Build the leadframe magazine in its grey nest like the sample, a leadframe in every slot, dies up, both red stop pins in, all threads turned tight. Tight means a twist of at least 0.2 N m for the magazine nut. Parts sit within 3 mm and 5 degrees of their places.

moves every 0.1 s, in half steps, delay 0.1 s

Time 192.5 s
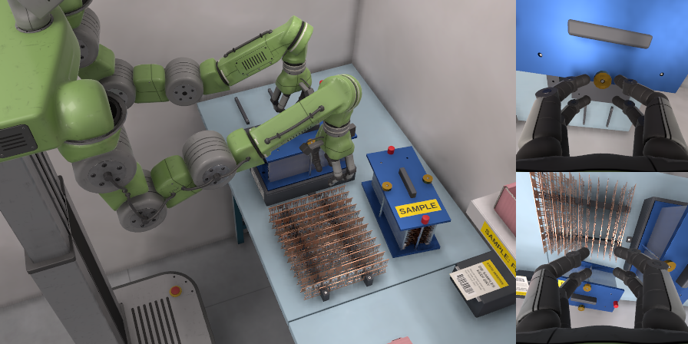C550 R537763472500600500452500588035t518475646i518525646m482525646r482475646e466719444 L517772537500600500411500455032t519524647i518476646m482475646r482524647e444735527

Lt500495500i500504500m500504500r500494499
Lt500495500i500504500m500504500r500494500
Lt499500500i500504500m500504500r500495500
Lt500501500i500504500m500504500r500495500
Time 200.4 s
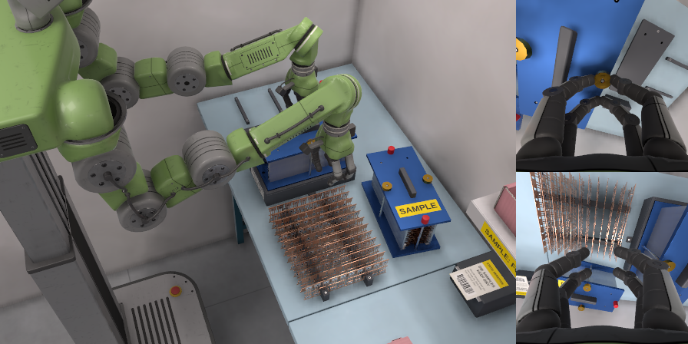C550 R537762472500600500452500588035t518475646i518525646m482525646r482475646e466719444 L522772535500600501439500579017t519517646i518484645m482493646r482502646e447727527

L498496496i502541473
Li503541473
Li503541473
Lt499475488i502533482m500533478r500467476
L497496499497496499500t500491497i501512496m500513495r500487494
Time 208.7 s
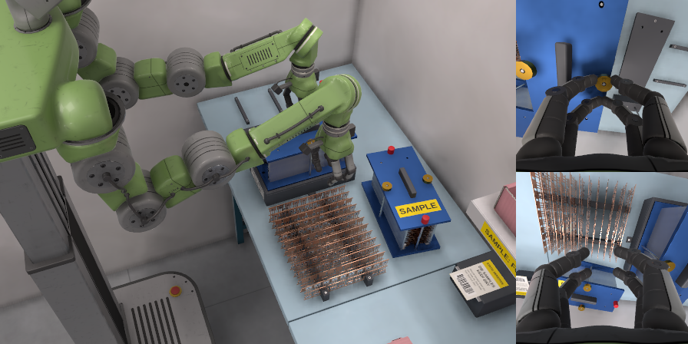C550 R536762472500600500452500588035t518475646i518525646m482525646r482475646e467719444 L522772534500600500453500588017t519519646i518486646m482495645r482506645e447727526

L500496504500490500500t500501500i500499500m500499500r500501500
L498498505500490500500t500501499i500499499m500499499r500501499
L497498504502486499500t499505500i500495499m500493500r500507500
L493498508502458499500t499509500i500491499m500485500r500516500
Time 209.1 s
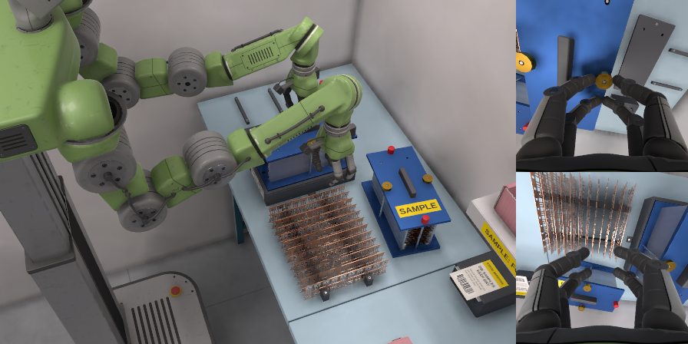C550 R537763472500600500452500588035t518475646i518525646m482525646r482475646e466719444 L522772534500600499447500585024t519522646i518483647m482493646r482508645e448727526

L489500508500430500500i500490499m500484501r500515501e500510504
L487500509500414500500t500503501i500494500m500487501r500512501e497510506
L487498509500412500500t500499501i500498501
L486498507500412500500t501496501i500501501
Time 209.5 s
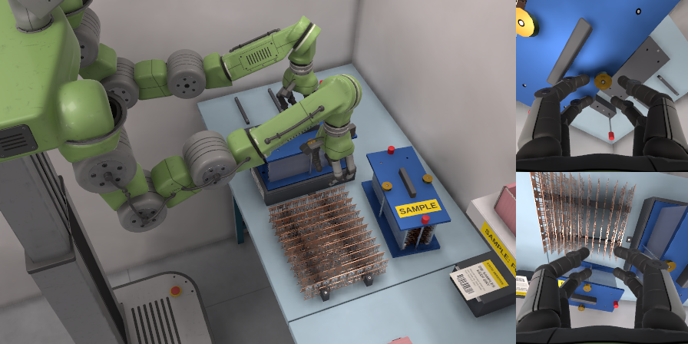C550 R537763472500600500452500588035t518475646i518525646m482525646r482475646e466719444 L521772536500600500413500549040t518530646i518474646m482477646r482523646e447729527

L484498504500412500500t500496500
Re505502502 L483500502500412500500e492506502
L485498501500418500500e493498499
Re504502503 L488498499500448500500t500499500e496496500
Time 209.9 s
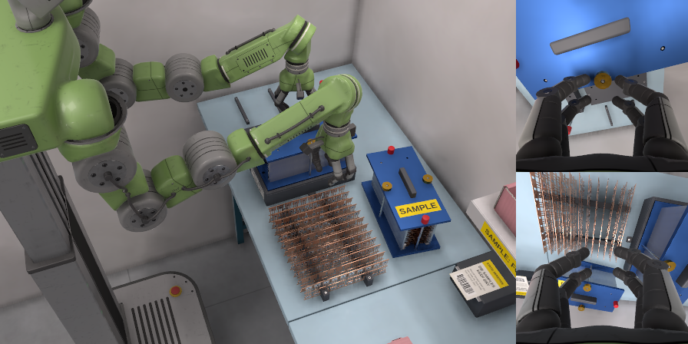C550 R537762472500600500452500588035t518475646i518525646m482525646r482475646e466719444 L518772537500600500401500489035t518526647i518475647m482475647r482525646e445732527

L493498499500480500500
hold
hold
hold
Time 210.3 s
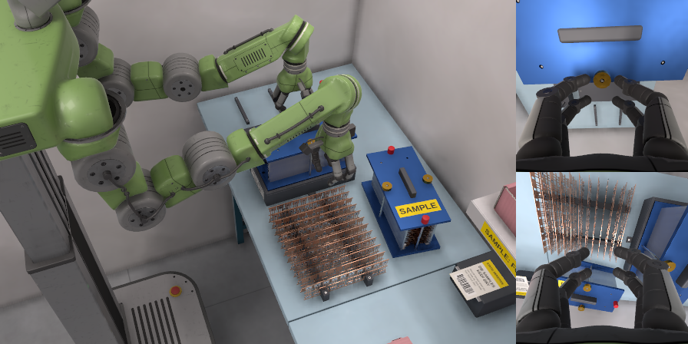C550 R536763472500600500452500588035t518475646i518525646m482525646r482475646e466720444 L517772537500600500404500473034t518525647i518475647m482475647r482525646e444732527

hold
L497500499
hold
L498500501
hold
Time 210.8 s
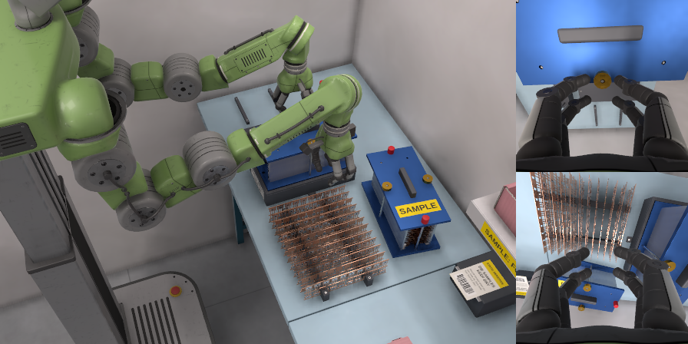C550 R537762472500600500452500588035t518475646i518525646m482525646r482475646e466720444 L517772537500600500404500473034t518525647i518475647m482475647r482525646e444732527

hold
hold
Lt500495500i500505500m500505500r500496500
hold
Lt500495500i500506500m500505500r500496500
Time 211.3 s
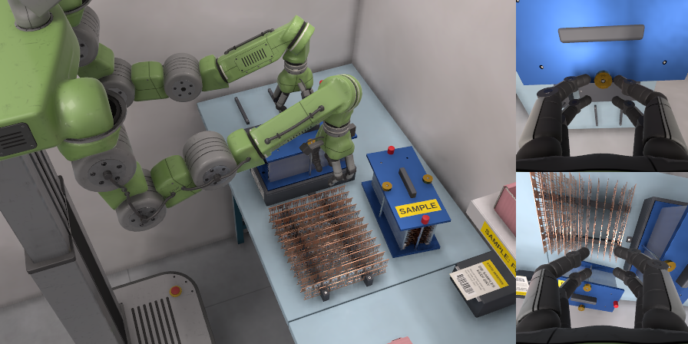C550 R537763472500600500452500588035t518475646i518525646m482525646r482475646e466720444 L518772537500600500404500473030t518523647i518477647m482477647r482523646e444732527

Lt500495500i500506500m500505500r500496500
Lt500499500i500505500m500505500r500496500
Li500506500m500505500r500496501
Li500501499m500505500r500496500
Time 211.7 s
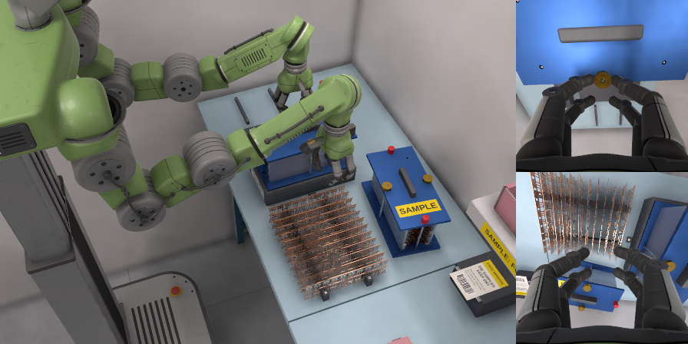C550 R537762472500600500452500588035t518475646i518525646m482525646r482475646e466720444 L518772537500600500404500474022t518520647i518482647m482483647r482519646e444732527

Li500500499m500505500r500495500
Lm500505500r500494500
Lm500505500
Lm500505500r500495500
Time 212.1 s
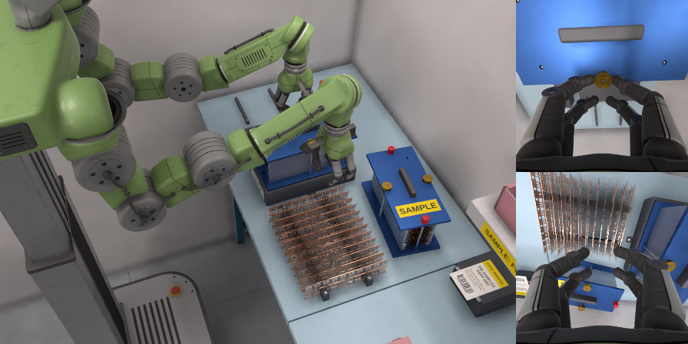C550 R537763472500600500452500588035t518475646i518525646m482525646r482475646e466720444 L518772537500600500404500473023t518520647i518481647m482488647r482513647e444732527

Lm500505500r500495500
Lm500505500r500495500
Lm500504500r500495500
Lt500493497i500509497m500508496r500492496
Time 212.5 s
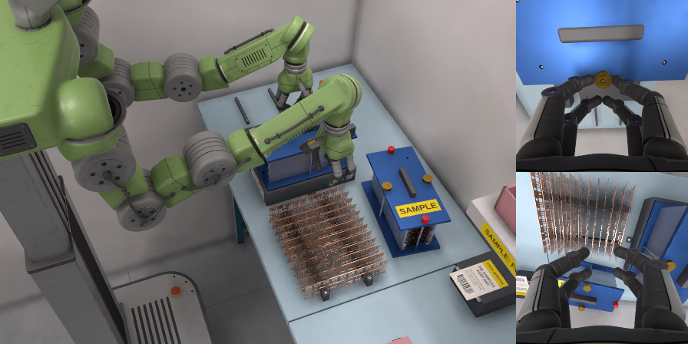C550 R537763472500600500452500588035t518475646i518525646m482525646r482475646e466720444 L518772537500600500404500473023t518520647i518481647m482494647r482508647e444732527

Lt500480492i500527488m500525485r500475485
Lt500469484i500540476m500538471r500462471
Lt500467482i500543472m500540467r500460468
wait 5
L498496501
hold
hold
L500496500500512500500
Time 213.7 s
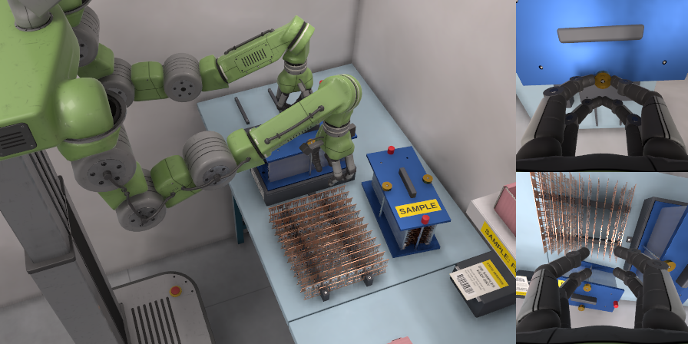C550 R537762472500600500452500588035t518475646i518525646m482525646r482475646e466720444 L518772537500600500403500474017t518517646i518484646m482496645r482505645e444732527

L503496501500526500500
L503496501500532500500
L503496501499532498500
L502496499499520498500
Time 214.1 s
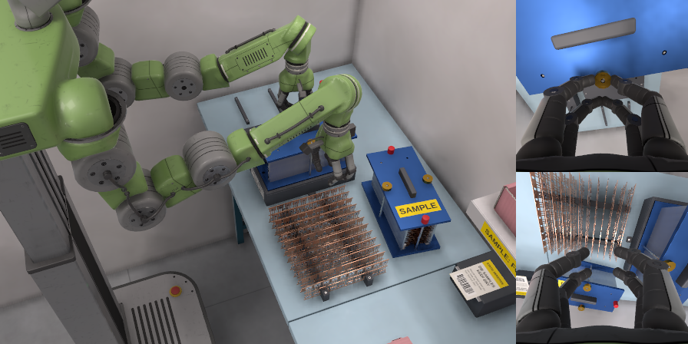C550 R537763472500600500452500588035t518475646i518525646m482525646r482475646e466720444 L518772537500600500400500491017t519517646i518484646m482496645r482505645e444731527

L499496498500508500500
hold
hold
L500496500499518498500
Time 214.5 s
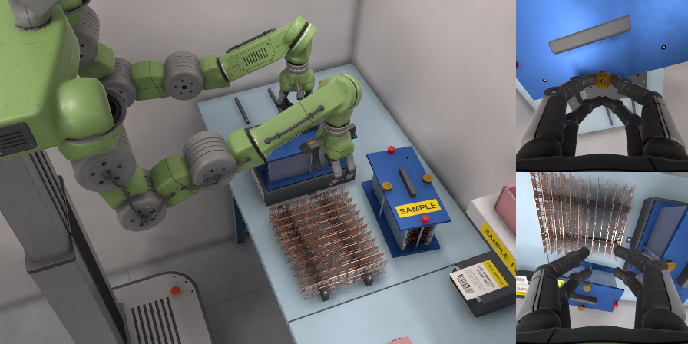C550 R537762472500600500452500588035t518475646i518525646m482525646r482475646e466720444 L519772537500600500400500497017t519517646i518484646m482496645r482505645e445730527

L502496499499534498500
L504496498500542500500
L504496498500540500500
L502496499500526500500
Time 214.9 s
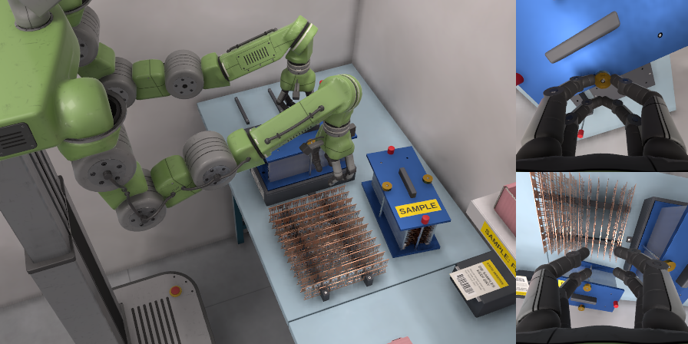C550 R537763472500600500452500588035t518475646i518525646m482525646r482475646e466720444 L520772537500600500402500518017t520518646i518484646m482496645r482505645e445730527

hold
hold
R497500499495486496500t500501500i500498500m500498500r500502500 Lt498475488i501534481m500532478r500468479
R498502501492470493500t500507500i500492500m500492500r500508500 Lt499491497i500513495m500512494r500488494
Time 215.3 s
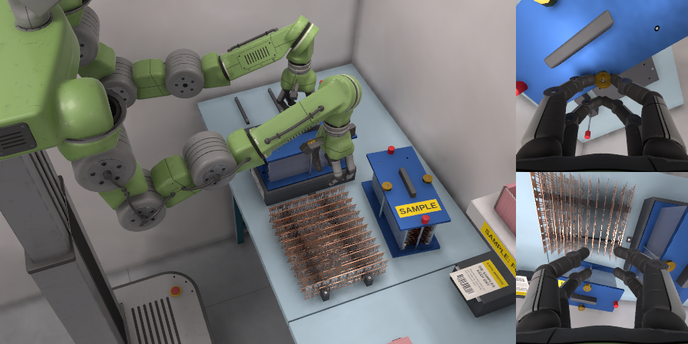C550 R537763472500600500451500587035t518475646i518525646m482525646r482475646e466720444 L520772537500600500403500525018t520518646i518484646m482496645r482505645e445729527

R496506502490454489500t500511500i500489500m500489500r500511500 Lt500501500i500499500m500499500r500501500
R496508502486442487500t500502500i500496499m500496499r500504499 L497494499t500501500i500499500
R496506502485434483500t500512496i500481493m500481493r500519493e472524503 L497494499t500501500i500498500m500499500r500501500
R496506502485434483500t500502500i500497500m500497500r500503500 L497488499t500501499m500499499r500501499
